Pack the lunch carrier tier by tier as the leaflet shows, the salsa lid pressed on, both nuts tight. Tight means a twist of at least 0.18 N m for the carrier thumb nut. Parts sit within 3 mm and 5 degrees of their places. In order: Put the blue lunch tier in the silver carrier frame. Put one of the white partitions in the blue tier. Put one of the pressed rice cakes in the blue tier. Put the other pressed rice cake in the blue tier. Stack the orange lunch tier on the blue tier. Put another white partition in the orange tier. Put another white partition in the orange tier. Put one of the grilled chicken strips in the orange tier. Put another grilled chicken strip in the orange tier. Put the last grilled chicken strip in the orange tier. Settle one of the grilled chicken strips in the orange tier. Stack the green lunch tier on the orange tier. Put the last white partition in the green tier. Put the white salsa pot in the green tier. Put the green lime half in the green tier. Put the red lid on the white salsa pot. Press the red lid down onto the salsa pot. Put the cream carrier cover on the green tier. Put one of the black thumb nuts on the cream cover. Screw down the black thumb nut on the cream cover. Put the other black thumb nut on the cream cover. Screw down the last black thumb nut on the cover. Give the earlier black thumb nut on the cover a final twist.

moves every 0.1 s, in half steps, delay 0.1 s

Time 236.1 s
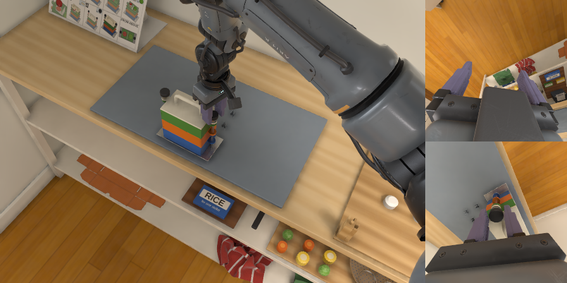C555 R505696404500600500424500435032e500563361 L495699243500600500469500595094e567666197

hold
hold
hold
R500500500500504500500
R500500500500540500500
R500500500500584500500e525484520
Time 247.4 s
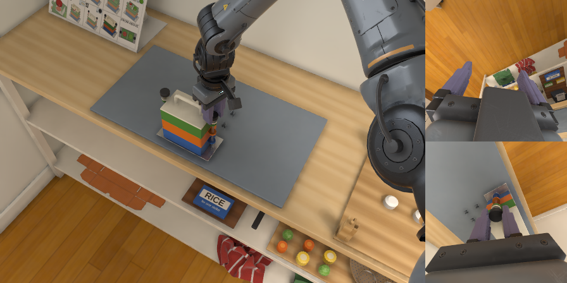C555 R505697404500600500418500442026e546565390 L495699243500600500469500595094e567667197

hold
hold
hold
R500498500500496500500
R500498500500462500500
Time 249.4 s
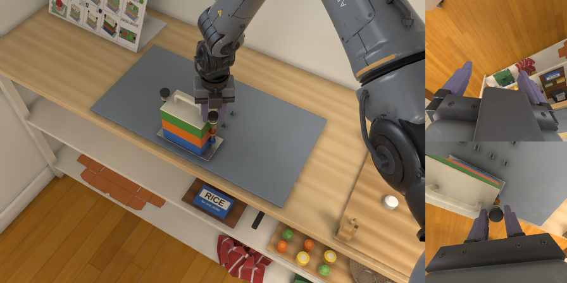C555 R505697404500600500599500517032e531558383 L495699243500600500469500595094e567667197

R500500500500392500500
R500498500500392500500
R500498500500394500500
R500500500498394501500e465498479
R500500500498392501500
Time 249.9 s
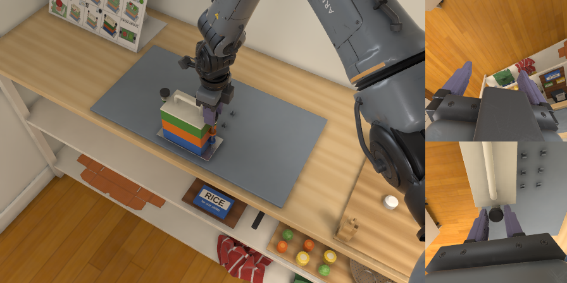C555 R505697404500600500535500594032e524557378 L495699243500600500469500595094e567667197

R500500500500392500500
R500500500500394500500
R500500500500396500500
R500500500500430500500
R500500500500474500500
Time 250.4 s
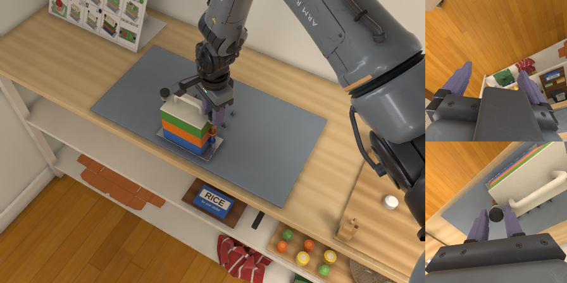C555 R505697404500600500437500578032e515557372 L495699243500600500469500595094e567666197

hold
hold
R500500500500500500488
hold
hold
hold
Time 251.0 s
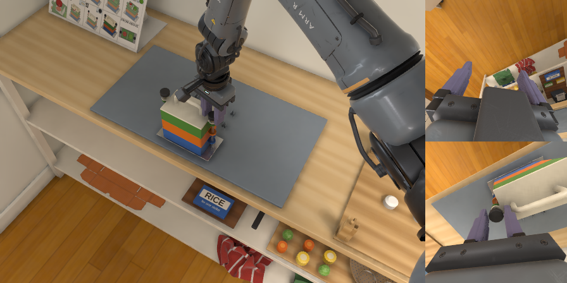C555 R505697404500600500428500570027e514558372 L495699243500600500469500595094e567666197

hold
hold
R500500500500520500500
R500500500500566500500
R500500500500600500500e528496518
R500500500500612500500
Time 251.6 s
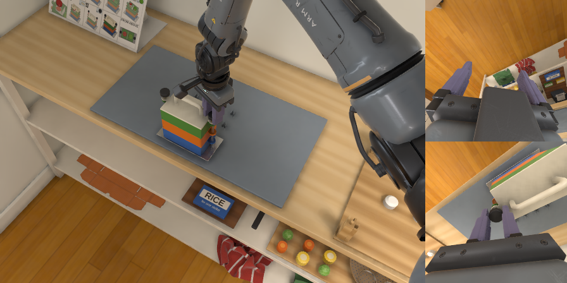C555 R505697404500600500446500584026e516557373 L495699243500600500469500595094e567666197

R500500500500616500500
R500500500500614500500
R500500500500614500500
R500500500500616500500e527502516
R500500500500616500500
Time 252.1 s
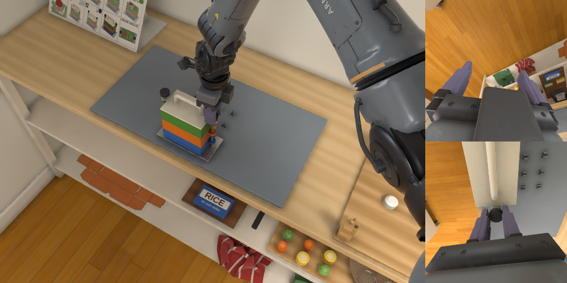C555 R505697404500600500551500586026e526557379 L495699243500600500469500595094e567667197

R500500500500614500500
R500500500500614500500
R500500500500614500500
R500500500500616500500
R499500498500616500500
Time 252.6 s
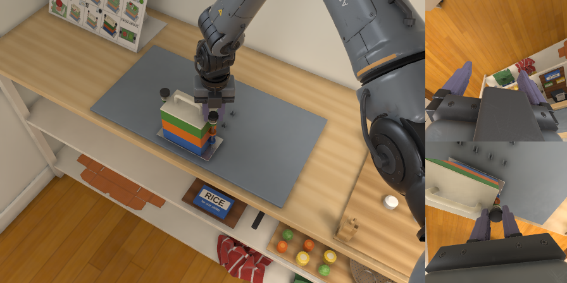C555 R505697404500600500600500492026e534559384 L495699243500600500469500595094e567667197

R499500498500614500500
R499500498500614500500
R499500498500614500500
R500500500500616500500e514508507
R500500500500616500500
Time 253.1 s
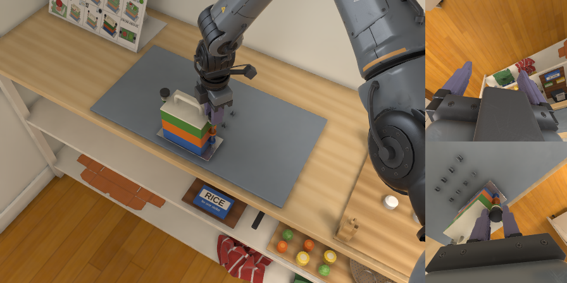C555 R505697404500600500537500407026e541562387 L495699243500600500469500595094e567667197

R500500500500614500500
R498500501500614500500
R498500501500616500500
R498502501500596500510
R498500501500550500506
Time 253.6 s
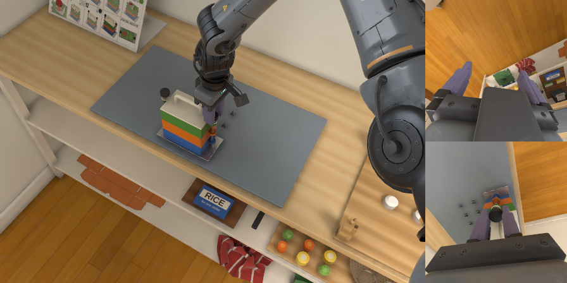C555 R505697404500600500432500426026e545564389 L495699243500600500469500595094e567667197

R498500501500514500500
hold
hold
hold
R502500499500482500500
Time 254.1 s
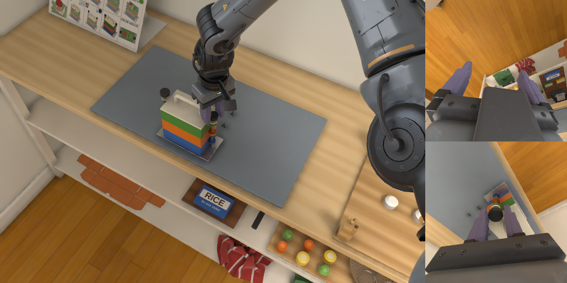C555 R505697404500600500418500443032e546565390 L495699243500600500469500595094e567667197

R502500499500436500500
R500500500500400500500
R498500501498386501500
R500500500498386501500
R500500500501386502500
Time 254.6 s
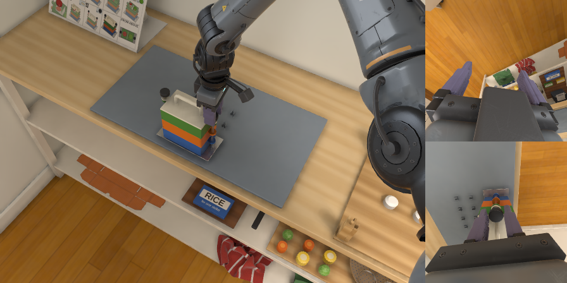C555 R505697404500600499470500405032e543563389 L495699243500600500469500595094e567667197

R500500500501386502500
R500500500500386500500
R500500500500386500500
R500500500500384500500e472490487
R500500500500386500500
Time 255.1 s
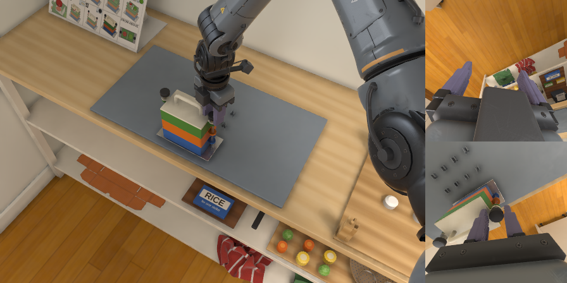C555 R505697404500600500572500431032e538561386 L495699243500600500469500595094e567667197

R500500500500386500500
R500500500500386500500
R500500500501386502500
R500500500501386502500
R500500500500386500500e466494481
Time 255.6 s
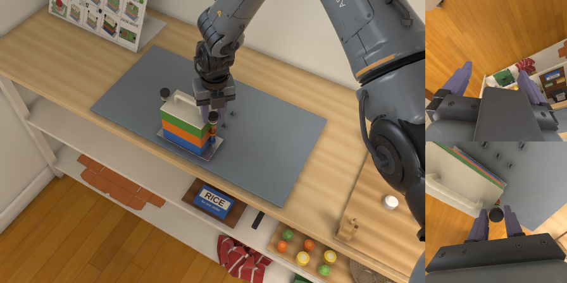C555 R505697404500600500594500534032e531558382 L495699243500600500469500595094e567667197

R500500500500386500500
R498498501500386500500
R500500500500404500467
R500500500500450500500
R500500500498486501500
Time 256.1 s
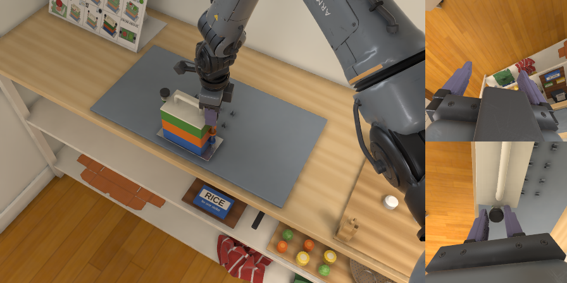C555 R505697404500600500517500598032e523557378 L495699243500600500469500595094e567666197

R500500500
hold
hold
R500500500500530500500
R500500500500558500500
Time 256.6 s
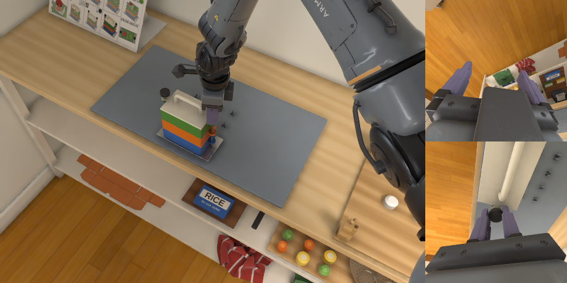C555 R505697404500600500511500599026e522557377 L495699243500600500469500595094e567666197

R500500500500566500500
R500500500500568500500
R500500500500568500500
R500500500500568500500
R500500500500568500500e512502507
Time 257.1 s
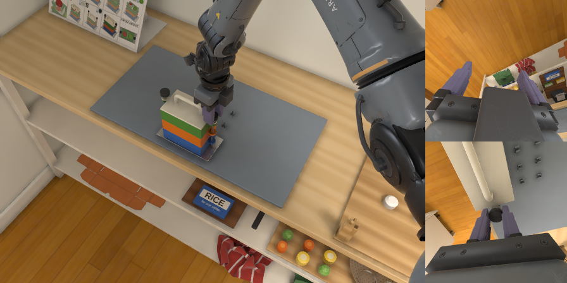C555 R505697404500600500567500575026e528558381 L495699243500600500469500595094e567666197

R500500500500566500500
R500500500500566500500
R500500500500568500500
R500500500500568500500
R500500500500564500500
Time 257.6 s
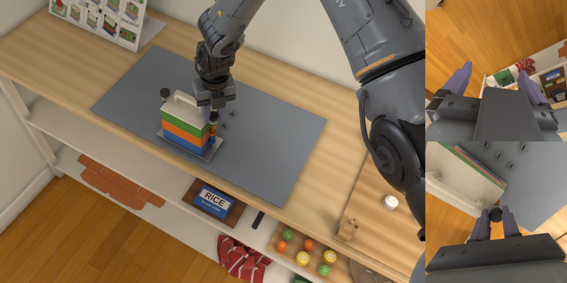C555 R505697404500600500598500519026e532559383 L495699243500600500469500595094e567666197

R500500500500550500500
R500500500500484500500
hold
hold
hold
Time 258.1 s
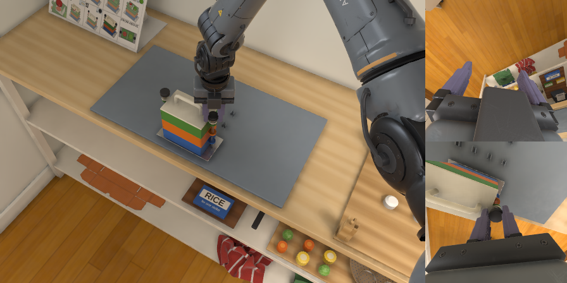C555 R505697404500600500600500501026e533559384 L495699243500600500469500595094e567666197

hold
R500500500500546500500
R500500500500584500500
R500500500500560500500
R500500500500522500500
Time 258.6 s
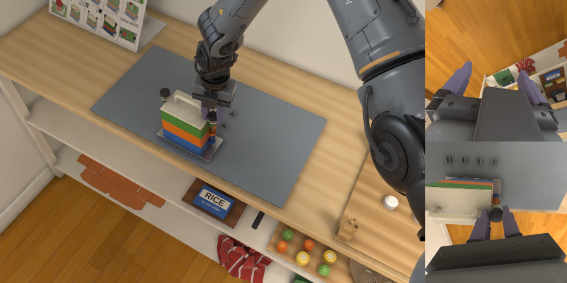C555 R505697404500600500594500465027e535560385 L495699243500600500469500595094e567666197

hold
hold
R500500500500538500500
R500500500500566500500
R500500500500548500500
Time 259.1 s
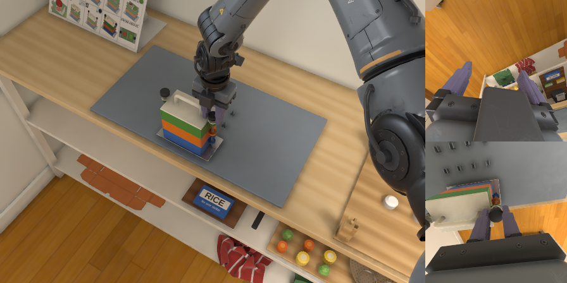C555 R505697404500600500584500446027e537560385 L495699243500600500469500595094e567666197

hold
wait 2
R500500500500502500510
R500500500500502500507
hold
hold
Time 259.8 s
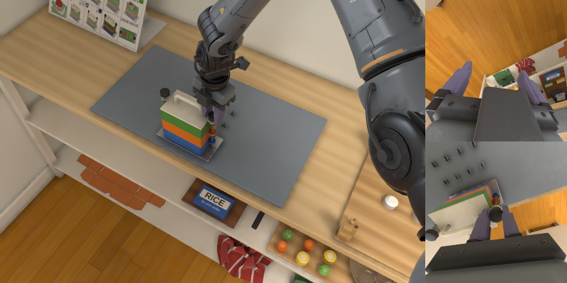C555 R505697404500600500576500435030e538561386 L495699243500600500469500595094e567666197

hold
hold
R500490500
R500470500
R498450501500498500500
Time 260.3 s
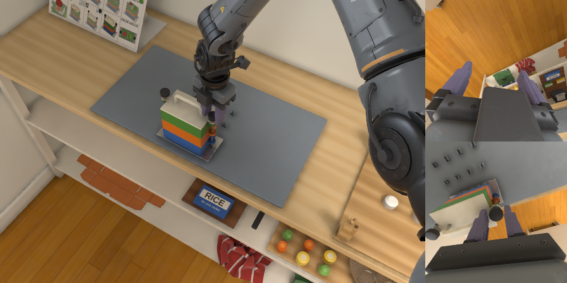C555 R505695404500600500576500434033e538560386 L495699243500600500469500595094e567666197

R495436503500492500500
R488444508500476500500
R480468510500456500500
R472488516500436500503e472494487
R466498522499420498500e462506489
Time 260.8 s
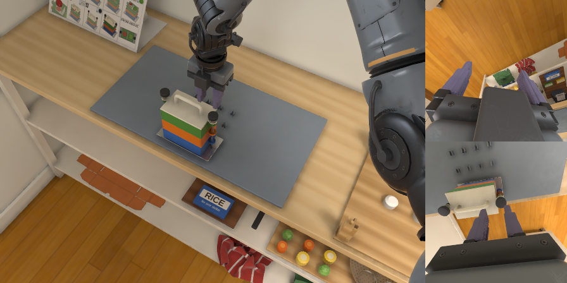C555 R502683406500600501590500456033e539550382 L495699243500600500469500595094e567666197

R459502524500412500500e460512490
R459504524500410500500e459514488
R460504523500408500500e459516488
R459502524500406500500e459516488
R459502524500406500500e458518487
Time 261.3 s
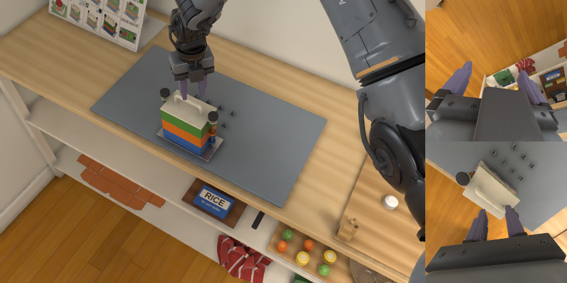C555 R491683412500600500592500540036e528553378 L495699243500600500469500595094e567667197

R459504524500408500500e460520485
R459504524500408500500e460524485
R459502524499406503500e460526485
R459502524499410503500
R463502524500416500500
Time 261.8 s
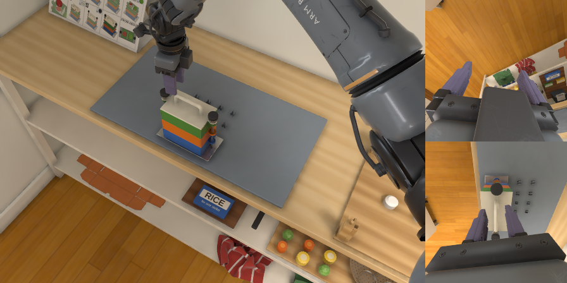C555 R479684419500600500525500597036e516559374 L495699243500600500469500595094e567666197

R470510519500430500500
R477522512501448502500
R487532509501466502500
R495536503500486500500
R498526501
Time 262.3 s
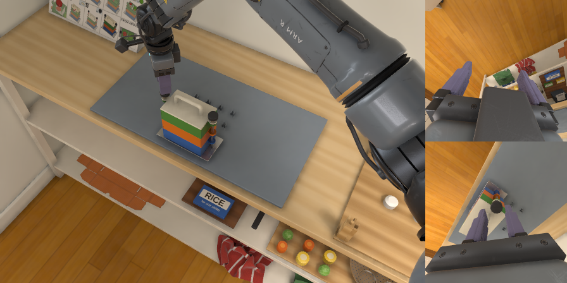C555 R472690423500600500473500596036e510568373 L495699243500600500469500595094e567666197

R498512501
hold
hold
hold
R503516501
R503530501500500500464
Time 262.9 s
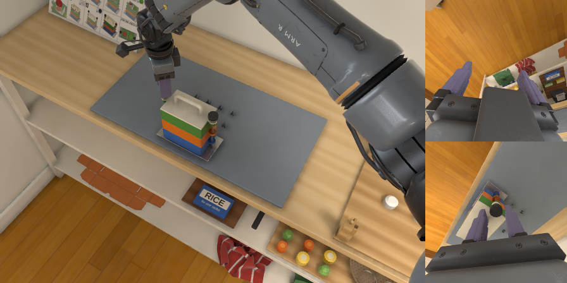C555 R472692423500600500474500596036e509572373 L495699243500600500469500595094e567666197

R503524501
hold
hold
hold
hold
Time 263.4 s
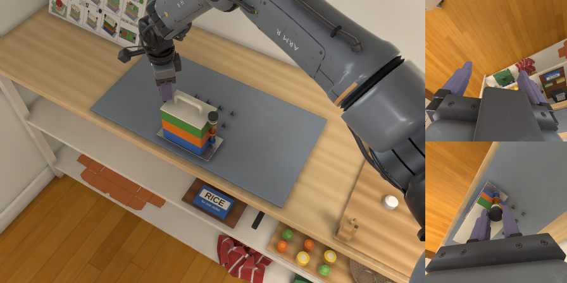C555 R473697423500600500474500596026e509575374 L495699243500600500469500595094e567666197

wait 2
R500500500501528502500
R500500500501558502500
R500500500500566500500
R500500500500566500500
R500500500500568500500
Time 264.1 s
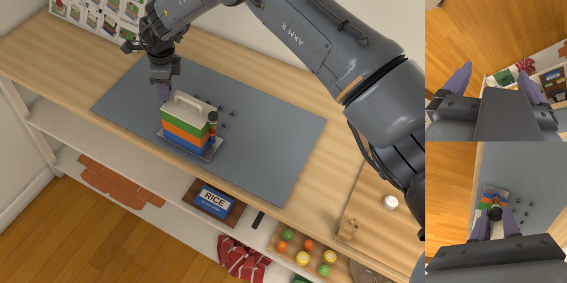C555 R473697423500600500514500599026e512575376 L495699243500600500469500595094e567666197

R498500501500568500500
R498498501500568500500
R498498501500568500500
R498498501500566500500
R498498501500566500500
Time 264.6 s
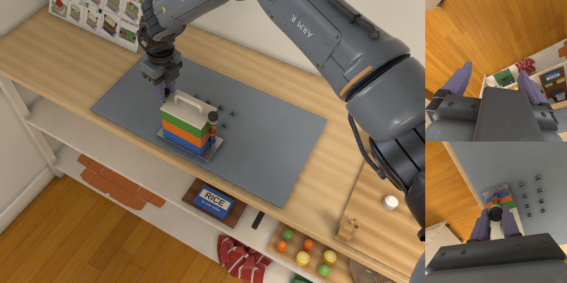C555 R473697423500600500572500570026e517576380 L495699243500600500469500595094e567666197

R498498501500568500500
R499498503500566500500
R500498500500550500500
R500500500500494500500
hold
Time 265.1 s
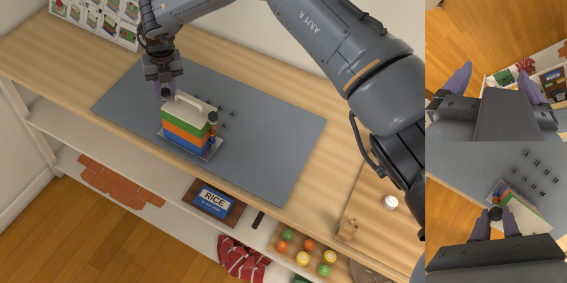C555 R473697423500600500597500526026e521579383 L495699243500600500469500595094e567666197

hold
hold
hold
R497500499500544500500
R497500499500584500500
R499500498500562500500
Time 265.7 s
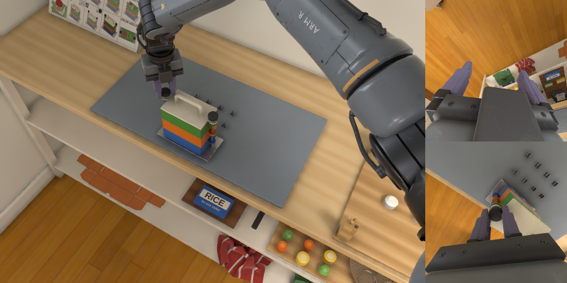C555 R473697423500600500598500521026e521580383 L495699243500600500469500595094e567666197

R499500498498524501500
hold
hold
R498500501500502500510
hold
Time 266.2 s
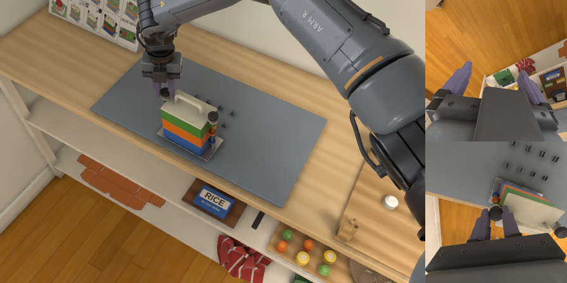C555 R473697423500600499600500494026e523582384 L495699243500600500468500595094e567666197

hold
hold
hold
hold
R502498499
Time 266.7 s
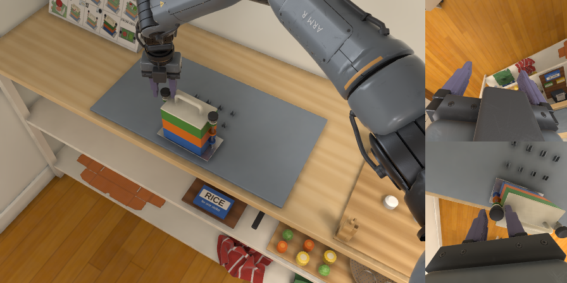C555 R472697423500600499600500494036e522582384 L495699243500600500468500595094e567666197

R502482499
R499460498
R505436492e512440497
R515420483e521414491
R529422467e534406490
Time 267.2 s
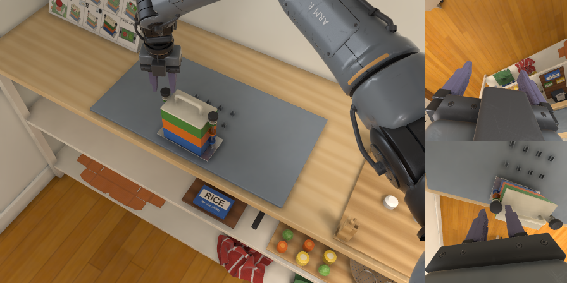C555 R473688422500600499600500494036e524574384 L495699243500600500469500595094e567666197

R544432450500500500540
R549442443500500500540
R548450445499500498540
R535464458499500498540
R522478472499500498538
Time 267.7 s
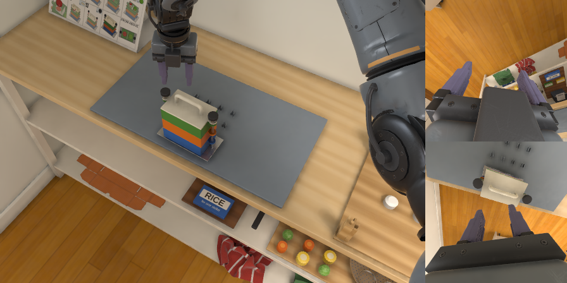C555 R484670410500600500600500493056e536550381 L495699243500600500469500595094e567666197

R509490485
R502496496
hold
R500500500
hold
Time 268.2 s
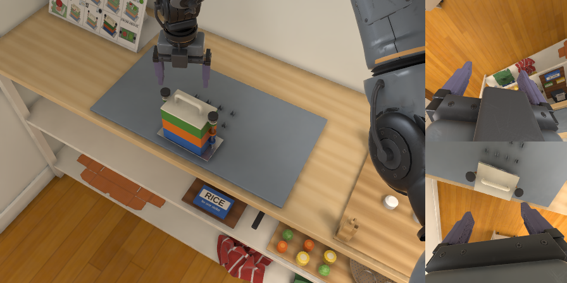C555 R487667406500600500600500493094e539546380 L495699243500600500469500595094e567666197

hold
hold
hold
hold
hold
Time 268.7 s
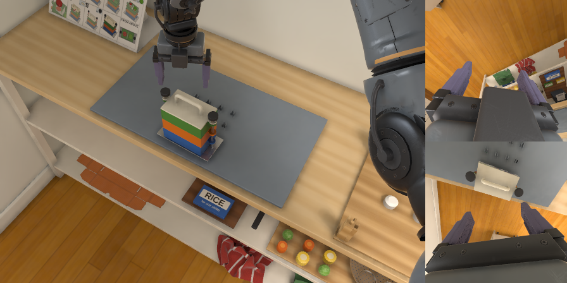C555 R487667406500600500600500493094e539546380 L495699243500600500469500595094e567666197

hold
